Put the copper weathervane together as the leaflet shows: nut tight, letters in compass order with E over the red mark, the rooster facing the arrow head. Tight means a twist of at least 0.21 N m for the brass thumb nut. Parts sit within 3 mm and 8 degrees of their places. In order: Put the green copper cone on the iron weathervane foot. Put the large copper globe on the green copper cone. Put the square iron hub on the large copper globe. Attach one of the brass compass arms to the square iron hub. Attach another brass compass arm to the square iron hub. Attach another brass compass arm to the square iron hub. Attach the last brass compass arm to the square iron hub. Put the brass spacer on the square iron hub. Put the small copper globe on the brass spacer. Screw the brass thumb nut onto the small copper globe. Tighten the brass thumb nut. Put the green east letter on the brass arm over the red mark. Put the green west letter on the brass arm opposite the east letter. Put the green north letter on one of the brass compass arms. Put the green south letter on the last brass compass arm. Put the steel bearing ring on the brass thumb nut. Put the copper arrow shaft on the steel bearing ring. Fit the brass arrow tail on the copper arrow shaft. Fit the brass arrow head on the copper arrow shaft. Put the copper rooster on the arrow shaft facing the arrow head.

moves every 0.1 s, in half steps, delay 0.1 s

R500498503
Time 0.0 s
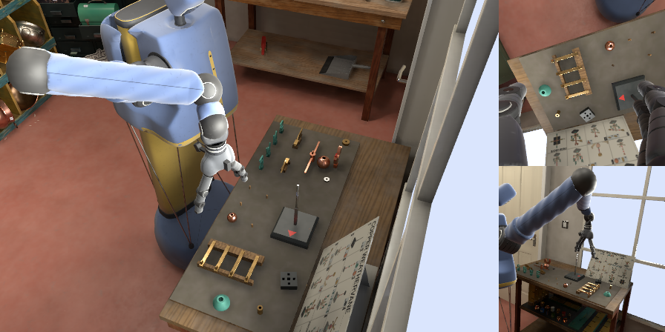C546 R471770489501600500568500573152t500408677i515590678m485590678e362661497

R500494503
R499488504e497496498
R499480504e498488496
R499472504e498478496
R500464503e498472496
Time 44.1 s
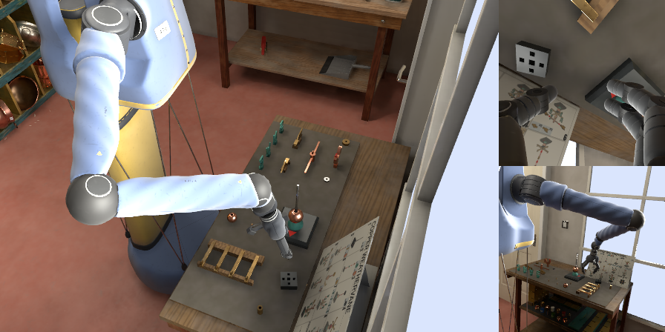C546 R521825475528595509480497598069t500453677i515545678m485545678e406699425

R503526412497528505500
R502522431498524503500
R502516452498518503500
R499506477
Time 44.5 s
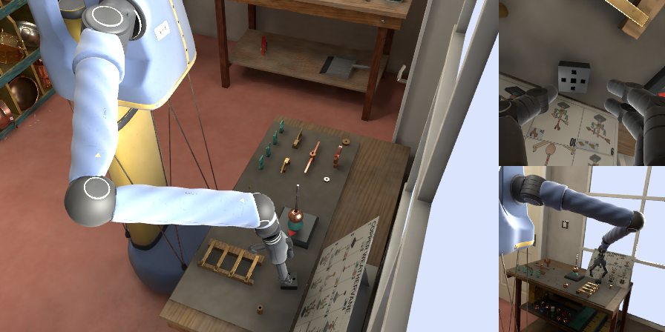C546 R521831457526596503499497600069t500453677i515545678m485545678e405700425

R499498494
hold
hold
R499512502
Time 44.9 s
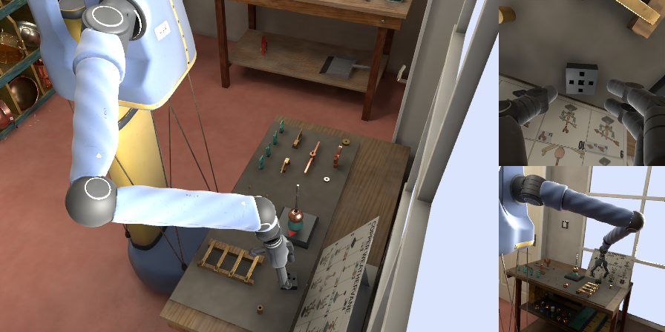C546 R522831455526597502501498600069t500453677i515545678m485545678e405700425

R499530502
R498536503
R498534503
R499528502e508510503
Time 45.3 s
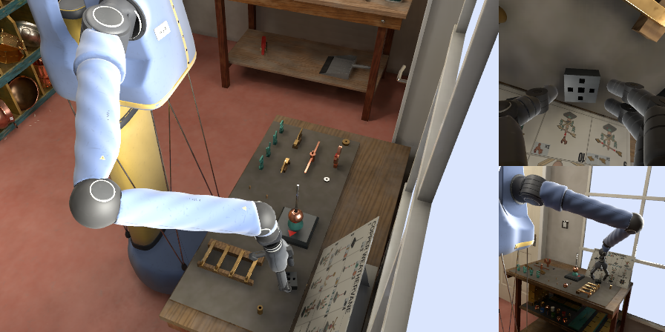C546 R522838455525597502501498600069t500453677i515545678m485545678e407703426

R499524502e508508503
R499512502e503508502
Re502504501
hold
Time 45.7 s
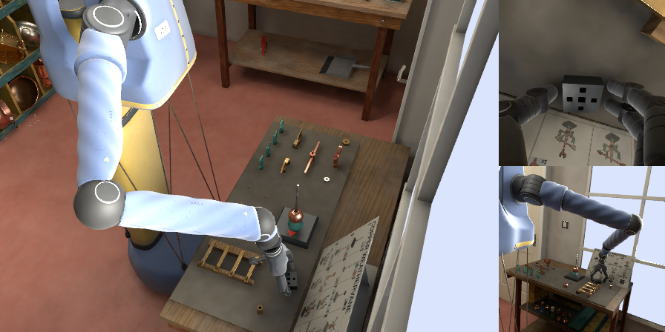C546 R522843455526597502501498600069t500453677i515545678m485545678e408705427

hold
R498498503
Rt500505500i500495500m500495500
hold
Rt500505500m500495500
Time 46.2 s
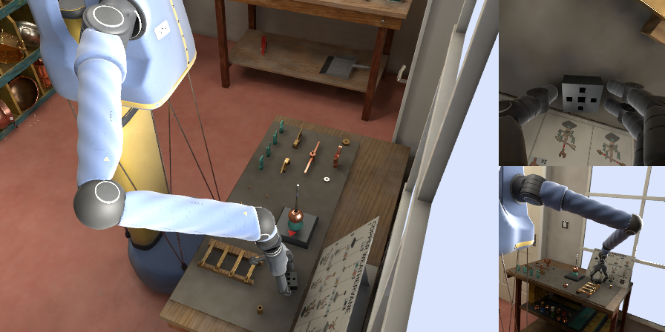C546 R522843455526597502501498600066t500455677i515544678m485544678e408705427

Rt500505500i500495500m500495500
Rt500505500i500495500m500495500
Rt500505500i500495500m500495500
Rt500505500i500495500m500495500
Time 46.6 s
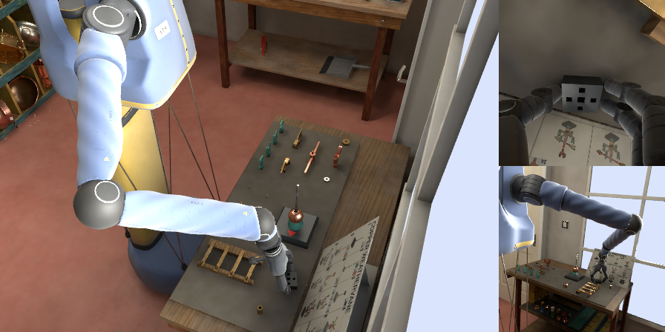C546 R522842455526597502501498600056t500461677i515541678m485538678e408705427

Rt500500499i500495500m500495500
Rt500499500i500495500m500499500
Ri500495500m500501500
Ri500495500m500501500
Ri500495500
Ri500495500
Ri500494500
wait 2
Ri500494500
hold
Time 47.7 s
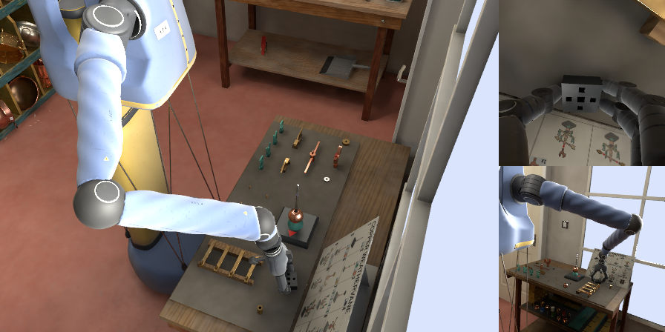C546 R522842455526597502501497600053t500461677i515536679m485537678e408705427

Ri500493499
hold
Ri500497499
Rt500506499i500494498m500495499
Rt500512497i500490497m500491498
Rt500516496i500486496m500488497
Ri500486497
Ri500486497m500488498
Rm500489498
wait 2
R499478502
R499456502
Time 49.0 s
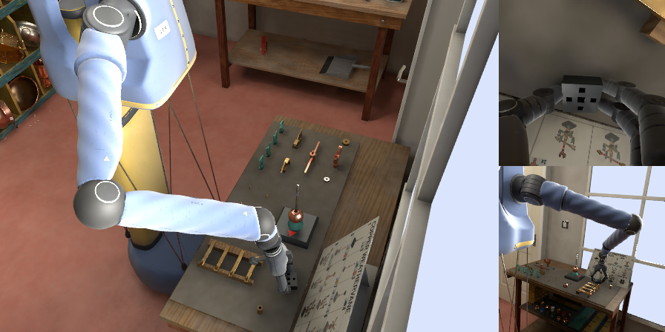C546 R521842455526597502501498600049t500463676i515534678m485535678e408705427

R502434504
R500418507498498499500
R502404514500494500500
R504398522500488500500e489460492
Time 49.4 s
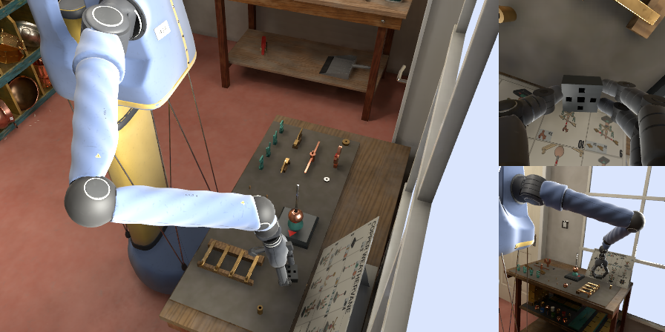C546 R521829455526596501500498600049t500463676i515534678m485534678e405700425

R509396533500480500500
R509400543500472500500
R513406555500464503500
R515414562500460503500
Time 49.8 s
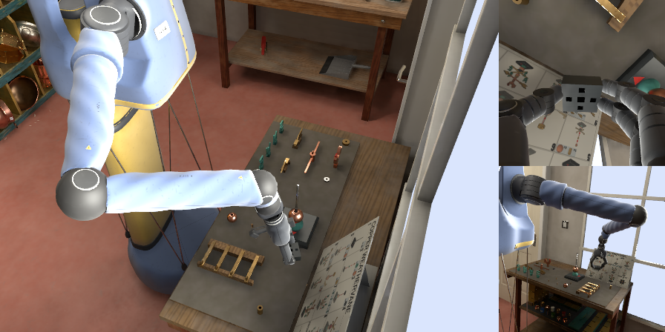C546 R523808463526596505484499599049t500463676i515534678m485534678e403693424

R517420573500454500500
R516424578500450500500e538476502
R517426580500448503500e551474504
R517426580500448503500e554480506
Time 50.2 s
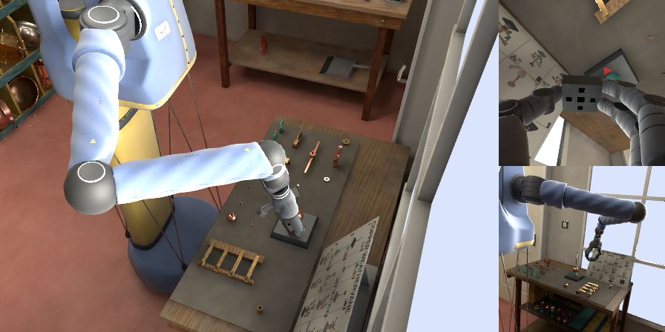C546 R526792477522597513452499588049t500463676i515534678m485534678e409688424

R519428581500448503500e556478507
R517430580502448501500
R519428581502448501500
R518432579500450503500
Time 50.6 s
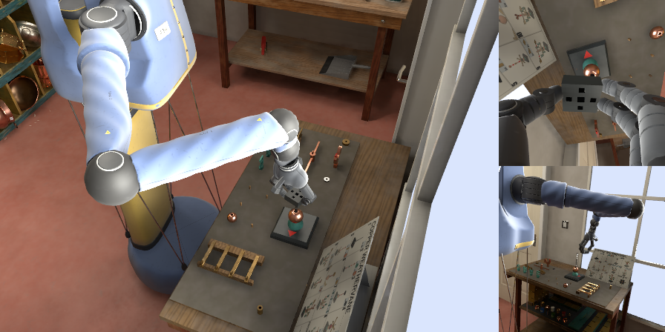C546 R529778494515597520423499563049t500463676i515534678m485534678e421683426

R515452569500456503500e567464515
R511480557500466503500e556464515
R507508532502480501500e530484509
R501526513
